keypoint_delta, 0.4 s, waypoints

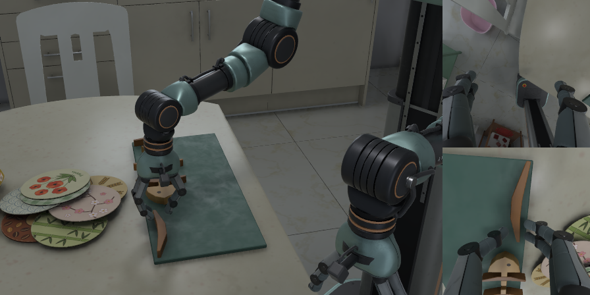R -139 715 998, -5 100 -2, -95 -5 -31, 25, tips 0 -22 145, 12 21 147, -12 21 147. L 191 592 580, 0 100 0, -69 0 72, 126, tips 0 75 145, 12 -74 147, -12 -74 147. Base. Camera 773, 0 49 87, 100 0 0

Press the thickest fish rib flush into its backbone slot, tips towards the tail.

R499523499504500501496500499t500500501i500501500m500500500 L500500500500501500500500500 B500500500
